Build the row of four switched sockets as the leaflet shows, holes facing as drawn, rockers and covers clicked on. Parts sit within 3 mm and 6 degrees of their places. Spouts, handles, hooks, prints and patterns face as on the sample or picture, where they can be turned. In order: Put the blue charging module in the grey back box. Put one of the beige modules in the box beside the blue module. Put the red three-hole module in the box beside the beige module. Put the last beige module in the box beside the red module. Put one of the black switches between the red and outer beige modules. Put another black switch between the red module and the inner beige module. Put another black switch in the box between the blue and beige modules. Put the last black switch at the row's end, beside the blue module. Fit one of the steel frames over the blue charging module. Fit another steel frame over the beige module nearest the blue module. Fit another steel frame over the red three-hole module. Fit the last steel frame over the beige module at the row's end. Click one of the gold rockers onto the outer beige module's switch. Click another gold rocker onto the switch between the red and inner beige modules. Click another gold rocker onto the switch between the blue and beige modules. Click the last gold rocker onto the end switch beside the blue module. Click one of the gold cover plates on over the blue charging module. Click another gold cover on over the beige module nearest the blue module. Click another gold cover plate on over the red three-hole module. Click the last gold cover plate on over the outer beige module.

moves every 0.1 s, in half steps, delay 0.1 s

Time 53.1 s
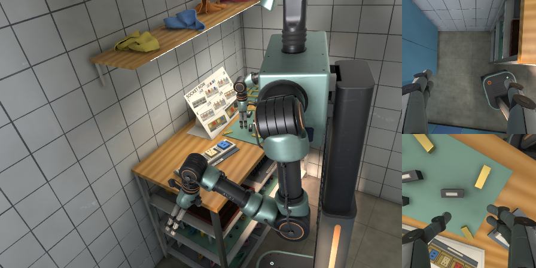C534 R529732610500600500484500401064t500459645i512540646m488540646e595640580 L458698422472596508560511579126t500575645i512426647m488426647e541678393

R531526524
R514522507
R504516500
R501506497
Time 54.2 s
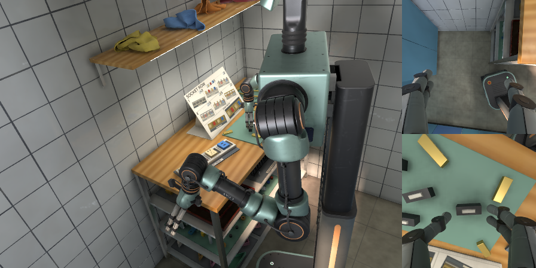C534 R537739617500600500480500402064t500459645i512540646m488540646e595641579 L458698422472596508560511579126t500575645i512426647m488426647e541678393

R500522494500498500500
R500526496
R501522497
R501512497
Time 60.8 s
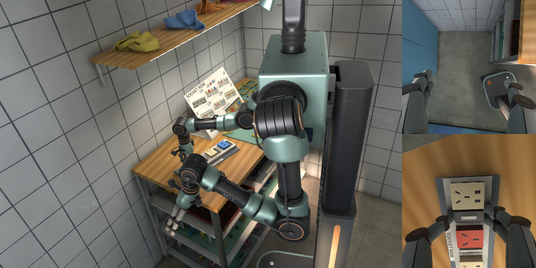C534 R451741541500600500436500577050t500466646i512533647m488533647e527668522 L458698422472596508560511579126t500575645i512426647m488426647e542678393

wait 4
Rt500504500i500497500m500497500
Rt500499500i500499500m500499500
Rt500499500i500502500m500502500
Rt500497500i500503500m500503500
Rt500497500i500505500m500505500
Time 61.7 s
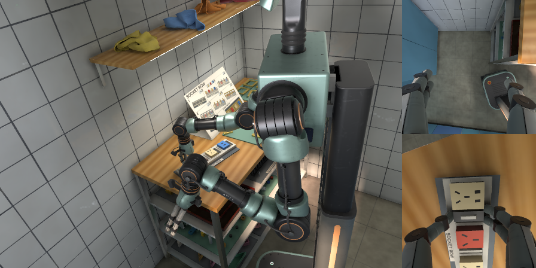C534 R451741541500600500436500577052t500464646i512534647m488534647e527668522 L458698422472596508560511579126t500575645i512426647m488426647e542678393

R503498501t500494500i500507500m500507500
hold
Ri500503500
Ri500501500m500501500
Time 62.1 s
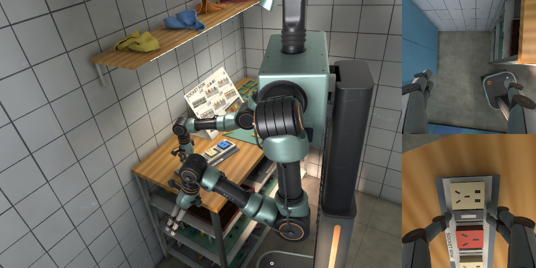C534 R451741541500600500436500577064t500459646i512540647m488540647e527668522 L458698422472596508560511579126t500575645i512426647m488426647e542678393

hold
R502490499
R503478501
R513462512
R533452530500502500500
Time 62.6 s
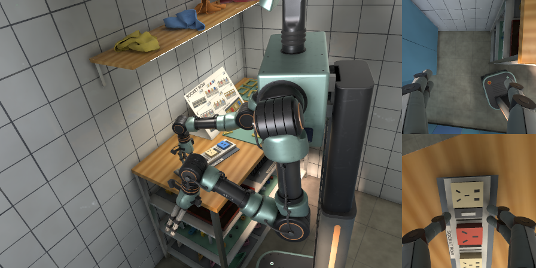C534 R451739541500600500436500577065t500458646i512540647m488541647e527668522 L458698422472596508560511579126t500575645i512426647m488426647e542678393

R552456550500506500500
R569470565500510500500
R577484573500512500500
R577494575500516500500
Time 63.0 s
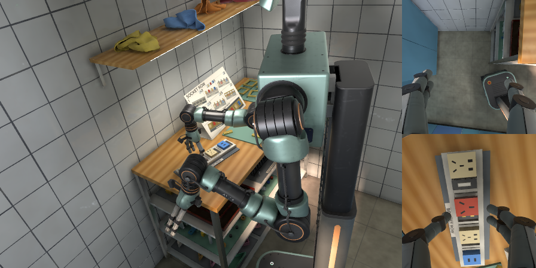C534 R463731552500600500440500580065t500458646i512540647m488541647e537672527 L458698422472596508560511579126t500575645i512426647m488426647e542678392

R578498577500518500500
R577500575499518498500
R577500575499518498500
R575498574500516500500
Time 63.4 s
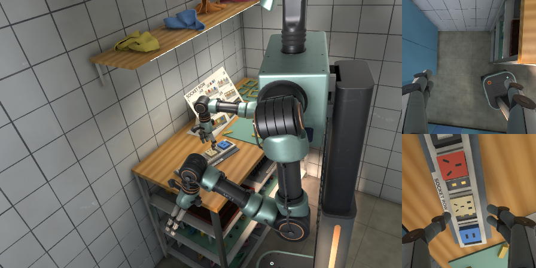C534 R479731568500600500451500587065t500458646i512540647m488541647e553674541 L458698422472596508560511579126t500575645i512426647m488426647e542678392

R577498575500516500500
R577498573500518500500
R577498575500518500500
R577500573500518500500
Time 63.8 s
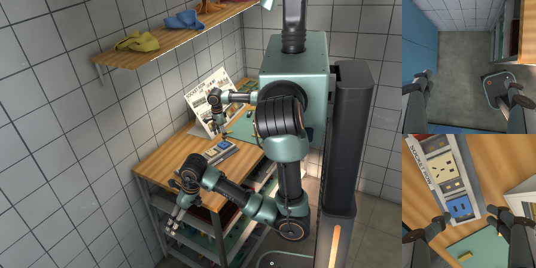C534 R495731585500600500463500593065t500458646i512540647m488541647e568669556 L458698422472596508560511579126t500575645i512426647m488426647e542678392

R576500571500518500500
R577498573500518500500
R577498575500518500500
R577498575500518500500
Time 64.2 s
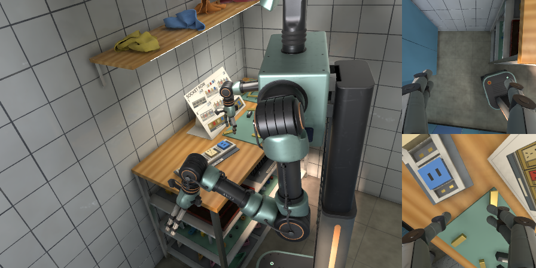C534 R511731600500600500475500597065t500458646i512540647m488541647e582658569 L458698422472596508560511579126t500575645i512426647m488426647e541678392

R577498575500518500500
R577498573500516500500
R577498573500518500500
R577498573500518500500
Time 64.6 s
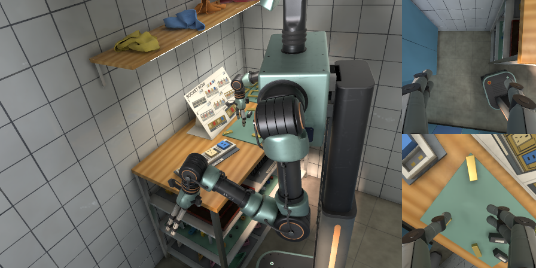C534 R527731617500600499488500599065t500458646i512540647m488541647e590644579 L458698422472596508560511579126t500575645i512426647m488426647e541678393

R577498573500516500500
R579502574502516499500
R572510568502514499500
R562520557
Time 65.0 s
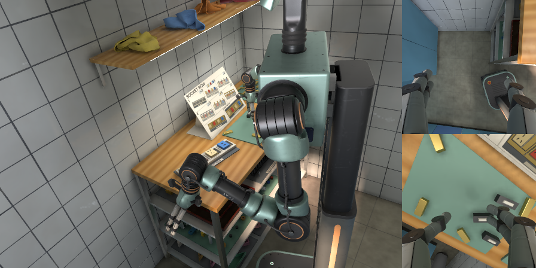C534 R543732633500600500500500600065t500458646i512540647m488541647e593635584 L458698422472596508560511579126t500575645i512426647m488426647e541678393

R544526540501504502500
R525526520
R512522508
R504514500
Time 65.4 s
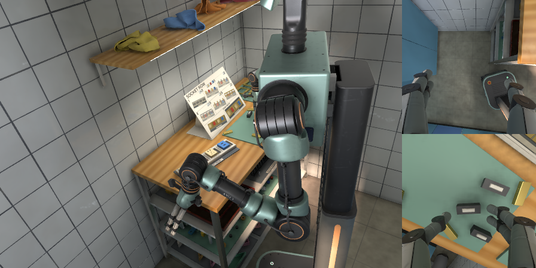C534 R551737640499600499503501600065t500458646i512540647m488541647e590639582 L458698422472596508560511579126t500575645i512426647m488426647e541678392

R504506499
R501500497
hold
hold
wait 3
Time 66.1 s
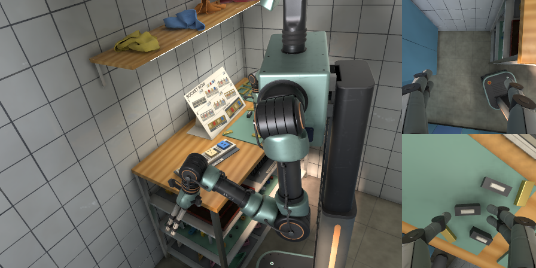C534 R552739641499600500503500600065t500458646i512540647m488541647e588641581 L458698422472596508560511579126t500575645i512426647m488426647e541678392

R501496497
R500496496
hold
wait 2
R502508499501500497500
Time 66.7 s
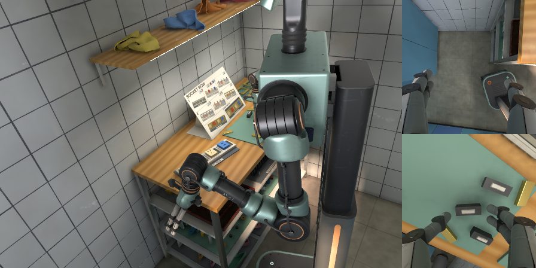C534 R551739640499600500503500600065t500458646i512540647m488541647e589641581 L458698422472596508560511579126t500575645i512426647m488426647e541678392

R502518499
R499524498
R499520498
R501512497
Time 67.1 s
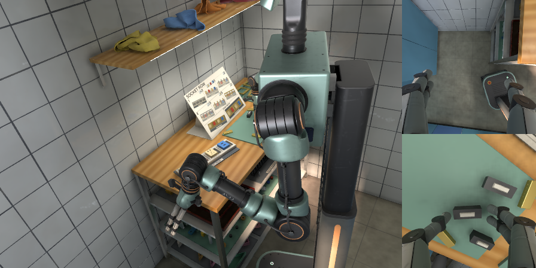C534 R551743641500600500503500600065t500458646i512540647m488541647e585645580 L458698422472596508560511579126t500575645i512426647m488426647e541678392

hold
hold
hold
Rt500505500i500495500m500495500
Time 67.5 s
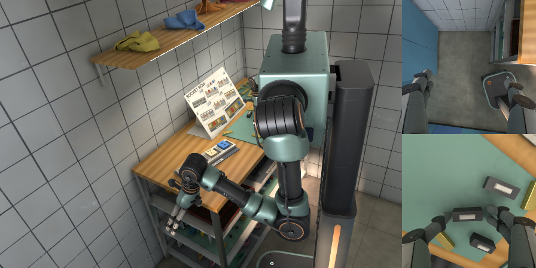C534 R552744641500600500503500600065t500458646i512540647m488541647e584646580 L459698422472595508560511579126t500575645i512426647m488426647e541678392

hold
Ri500495500m500495500
Rt500505500i500495500m500495500
Rt500506499i500496499m500496499
Rt500521495i500485497m500485497
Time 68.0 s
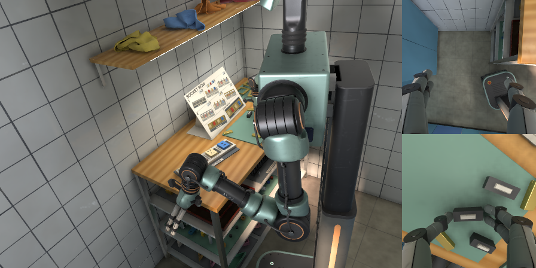C534 R551744641501600500503500600055t500463646i512535647m488535647e584646580 L458698422472596508560511579126t500575645i512426647m488426647e541678392

Rt500504499i500497499m500497499
Rt500511498i500491499m500491499
Rt500517495i500485497m500486497
Rt500516496i500486498m500487498
R501490497i500487498m500488498
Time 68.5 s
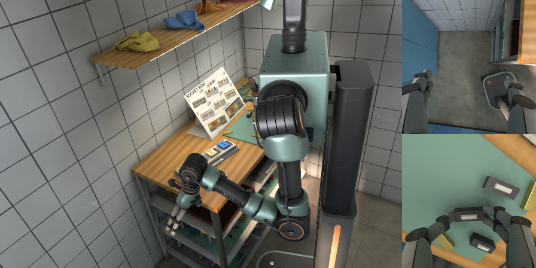C534 R552744641501600500503500600048t500467645i512533646m488532646e584646580 L458698422472596508560511579126t500575645i512426647m488426647e541678392

R501476497t500512498i500490499m500490499
R492456490500498500500t500510498i500491499m500492499
R480438476500496500500t500509499i500492499m500493499
R461440455500494500500t500508499i500494499m500494499
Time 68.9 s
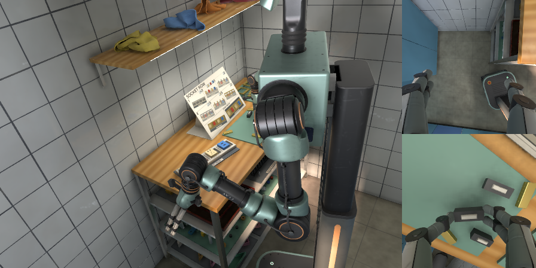C534 R550738639501600500502500600049t500467645i512533647m488533647e588643581 L458698422472596508560511579126t500575645i512426647m488426647e541678392

R444458434500488500500t500507499m500495499
R431474424498482501500t500506499i500495499
R427486419498480501500m500496499
R426496422498480501500
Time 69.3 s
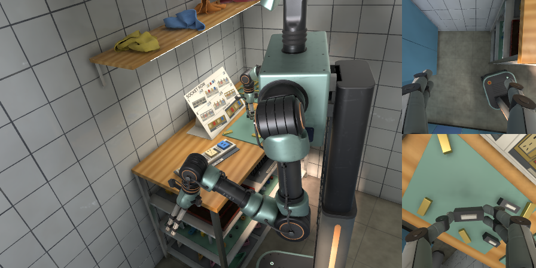C534 R538731626501600500492500600049t500466645i512533647m488533647e594635584 L459698422472596508560511579126t500575645i512426647m488426647e541678392

R428498421500480500500
R428498423501480502500t500507499i500494499m500494499
R425498420501480502500t500508499i500493499
R427498419500480500500
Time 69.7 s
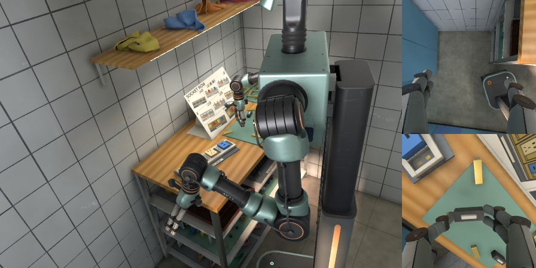C534 R522731610500600500477500597049t500466645i512533647m488533646e590645578 L458698422472596508560511579126t500575645i512426647m488426647e541678393

R425496420500478500500
R425496420500478500500t500507499
R428498421500480500500i500494499
R427500419500480500500t500506499m500495500
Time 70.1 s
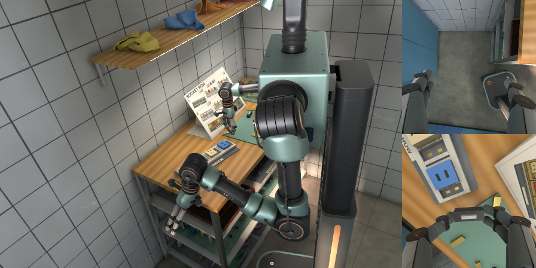C534 R506731593500600500462500593049t500466646i512533647m488533646e581659568 L458698422472596508560511579126t500575645i512426647m488426647e541678393

R428498423500480500500i500495499
R428498423500480500500
R428498421500480500500t500505499m500496499
R427498419500480500500
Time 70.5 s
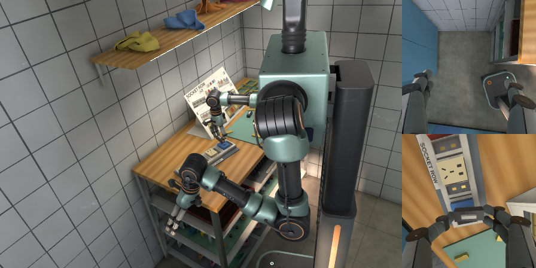C534 R490731577501600500449500586050t500466646i512533647m488533647e567670553 L458698422472596508560511579126t500575645i512426647m488426647e542678393

R428498421500480500500i500496499
R432502426500482500500t500506499i500495499
R438506432500488500500t500508498i500494499m500495499
R453508448501494502500t500509498i500493499m500494499
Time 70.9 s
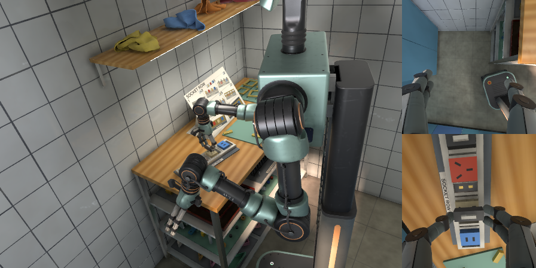C534 R475732561501600500438500578050t500466646i512533646m488533646e551674538 L458698422472596508560511579126t500575645i512426647m488426647e542678393

R469510465
R484512483
R494510491
hold
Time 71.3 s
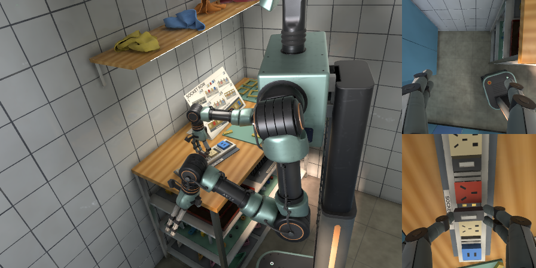C534 R468734555500600501437500577049t500466645i512533647m488533646e544674530 L458698422472596508560511579126t500575645i512426647m488426647e542678393

R502502499
hold
hold
hold
hold
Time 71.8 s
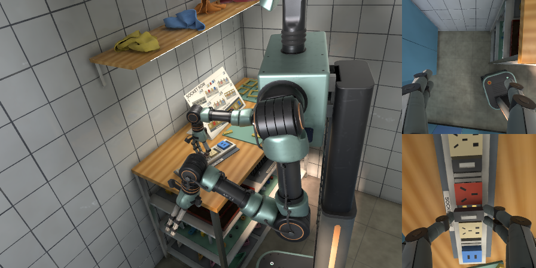C534 R468735555500600501437500577049t500466645i512533647m488533646e544674530 L458698422472596508560511579126t500575645i512426647m488426647e542678393

hold
R503498501
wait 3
R503508501500502500500
R503518501
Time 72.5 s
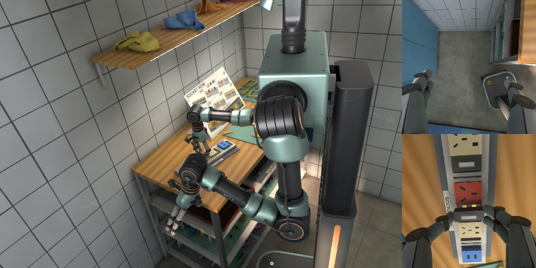C534 R468735555500600501437500577049t500466645i512533647m488533646e544674530 L458698422472596508560511579126t500575645i512426647m488426647e542678393

R503520501500502500500
R502518499
R502516499
R502514499
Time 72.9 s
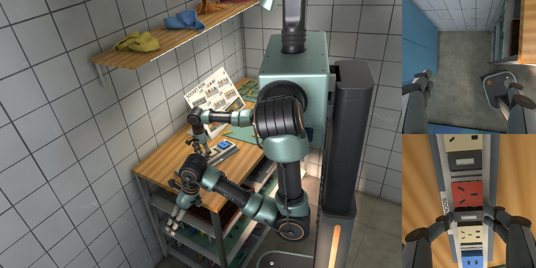C534 R468739555500600501438500578049t500466645i512533647m488533646e544674530 L458698422472596508560511579126t500575645i512426647m488426647e542678393

R502508499
hold
hold
hold
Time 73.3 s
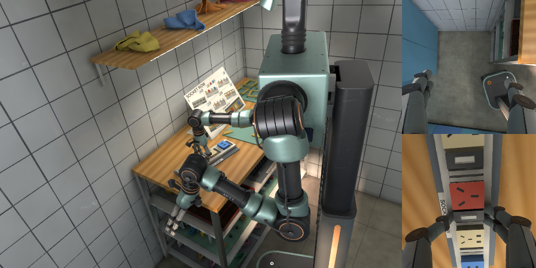C534 R468741555500600501438500578049t500466645i512533646m488533646e543674530 L458698422472596508560511579126t500575645i512426647m488426647e542678393

Rt500504500i500497500m500497500
Rt500499500i500499500m500499500
Rt500498500i500501500m500502500
Rt500497500i500503500m500503500
Rt500497500i500504500m500504500
Rt500495500i500507500m500506500
hold
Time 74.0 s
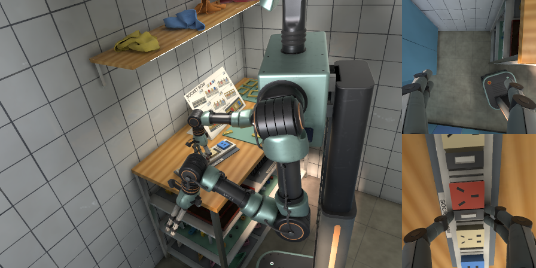C534 R468741555500600501438500578055t500463646i512535647m488535647e543674530 L458698422472596508560511579126t500575645i512426647m488426647e542678393

Ri500504500
Rt500498500i500501500
hold
R502492499
R502484499
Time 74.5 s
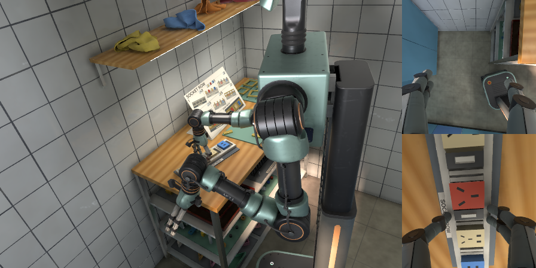C534 R468741555500600501438500578064t500459646i512540647m488540647e543674530 L458698422472596508560511579126t500575645i512426647m488426647e542678393

R502472499
R502458499
R502454499
R502462499
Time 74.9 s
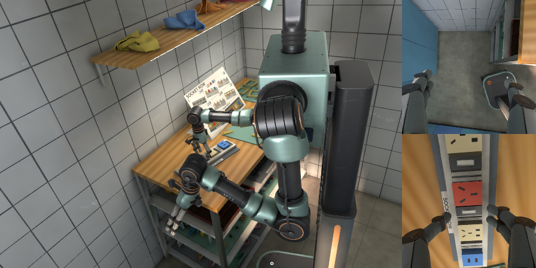C534 R468736555500600501438500578064t500458646i512540647m488540647e544674530 L458698422472596508560511579126t500575645i512426647m488426647e542678393

R502478499
R502490499
hold
hold
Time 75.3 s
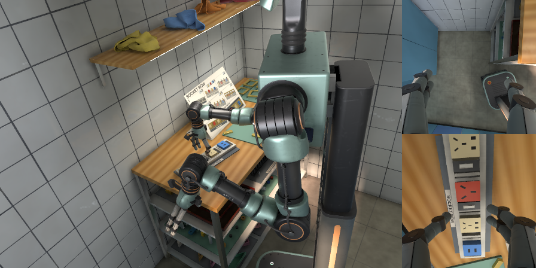C534 R468731555500600501438500578064t500458646i512540647m488540647e544674530 L458698422472596508560511579126t500575645i512426647m488426647e542678393

B498497500
B492489500
B484477500
B476465501
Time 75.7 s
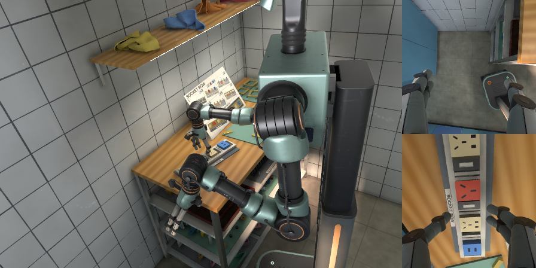C534 R469731556501600501438500578064t500458646i512540647m488540647e546674532 L459699423472596509560510579126t500575645i512426647m488426647e543678394

B470456501
B466450500
B465449500
B466450500
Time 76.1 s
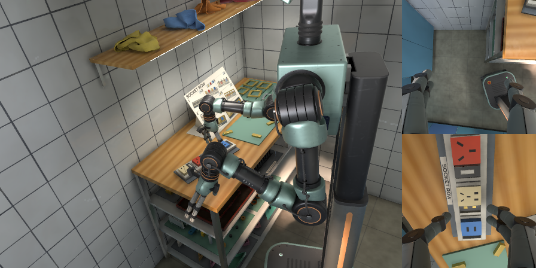C534 R486731569500600501438500578064t500458646i512540647m488540647e562674545 L477698436472595508560511580126t500575645i512426647m488426647e560678407

B470456501
B476465501
B484476500
B492489500
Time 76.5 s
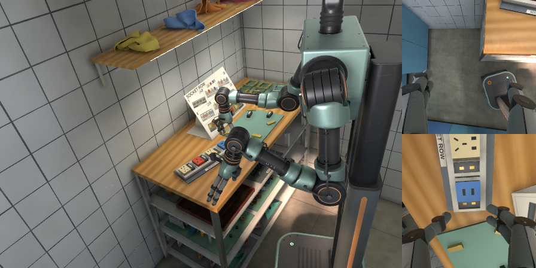C534 R504731584500600500438500578064t500458646i512540647m488540647e579674559 L495698451471595508559511580126t500575645i512426647m488426647e577678422

hold
R495498493
hold
hold
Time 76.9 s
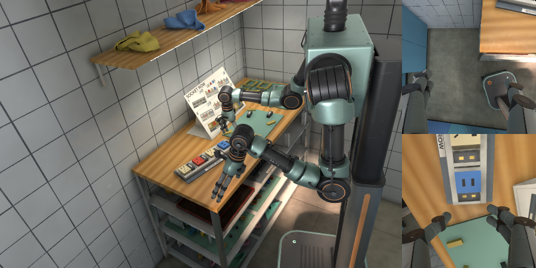C534 R506731585500600501438500578064t500458646i512540647m488540647e582674561 L497698452471595508559511580126t500575645i512426647m488426647e580678423

hold
hold
hold
hold
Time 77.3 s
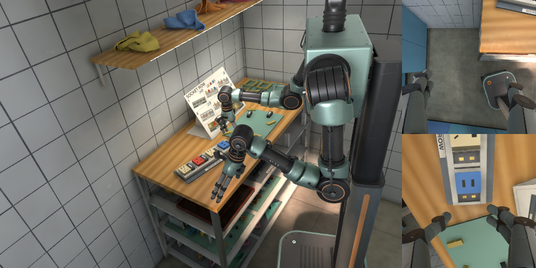C534 R506731586500600501438500578064t500458646i512540647m488540647e582674561 L497698453471595508559511580126t500575645i512426647m488426647e580678423

hold
hold
R509498512
R517498527500504500500
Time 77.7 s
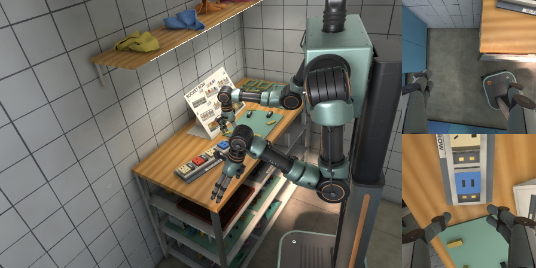C534 R506731586500600501438500578064t500458646i512540647m488540647e582674561 L497698453472596508559511580126t500575645i512426647m488426647e580678424

R527498552500516500500
R535498570500528500500
R542498584500538500500
R547498591500544500500
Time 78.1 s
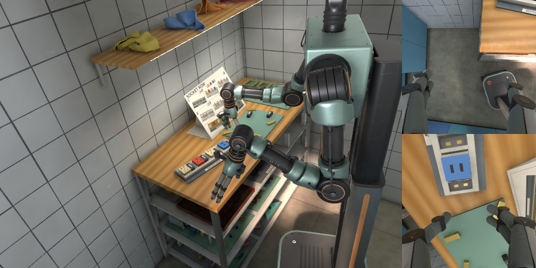C534 R511731595501600501446500584064t500458646i512540647m488540647e586673569 L497698453472595508559511580126t500575645i512426647m488426647e580678423

R548498593500546500500
R548500593501548502500
R547498591501548502500
R548498593500548500500
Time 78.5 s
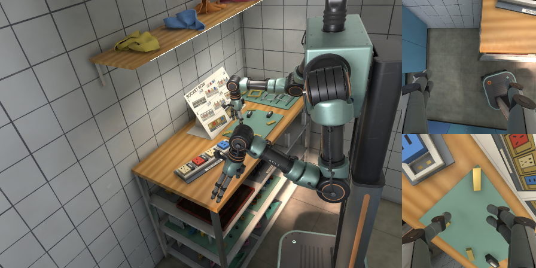C534 R521731615501600500477500597064t500458646i512540647m488540647e594669585 L497698453472596508559511580126t500575645i512426647m488426647e580678423

R548498593500548500500
R549498595500550500500
R547500591500548500500
R545506592501546502500
